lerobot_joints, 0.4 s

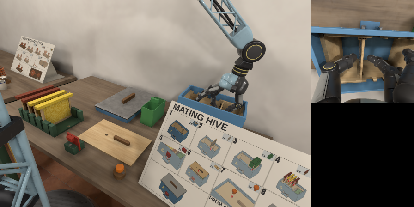R joints 49 94 -43 51 -118 -58 20, 405 -747 150, 4 9 -99, 38 92 10, 28, tips 0 -27 175, 30 114 164, 0 24 178, -30 116 163. Torso joints 895. Base. Camera -305 -458 514, 87 3 -49, 10 -99 11
{"j1.pos": 48.9, "j2.pos": 93.9, "j3.pos": -43.0, "j4.pos": 51.3, "j5.pos": -117.7, "j6.pos": -57.6, "j7.pos": 19.5, "grip.pos": 18, "thumb_x.pos": 0.0, "thumb_y.pos": -27.0, "thumb_z.pos": 175.5, "index_x.pos": 30.3, "index_y.pos": 114.0, "index_z.pos": 163.5, "middle_x.pos": 0.0, "middle_y.pos": 24.4, "middle_z.pos": 177.8, "ring_x.pos": -30.3, "ring_y.pos": 115.5, "ring_z.pos": 163.0, "t1.pos": 894.9, "forward.pos": 0.0, "left.pos": 0.0, "turn_left.pos": 0.0}

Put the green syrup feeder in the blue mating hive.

{"j1.pos": 47.8, "j2.pos": 91.1, "j3.pos": -43.4, "j4.pos": 54.8, "j5.pos": -117.7, "j6.pos": -58.1, "j7.pos": 18.3, "grip.pos": 18, "thumb_x.pos": 0.0, "thumb_y.pos": -27.6, "thumb_z.pos": 174.9, "index_x.pos": 30.3, "index_y.pos": 121.6, "index_z.pos": 158.5, "middle_x.pos": 0.0, "middle_y.pos": 24.8, "middle_z.pos": 177.5, "ring_x.pos": -30.3, "ring_y.pos": 123.2, "ring_z.pos": 157.4, "t1.pos": 895.0, "forward.pos": 0.0, "left.pos": 0.0, "turn_left.pos": 0.0}
